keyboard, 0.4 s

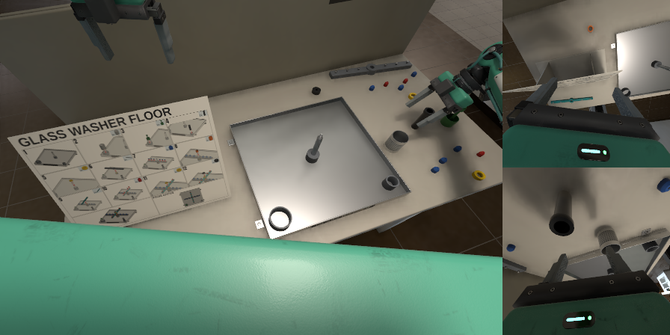R 525 550 514, -50 87 -4, 6 -1 -100, 76. L -213 268 401, 0 100 0, 100 0 -8, 110. Base. Head 4 60. Camera 647, 0 87 50, 100 0 0

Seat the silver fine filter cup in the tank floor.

R> a5 r20 s37 i1 e8 j4
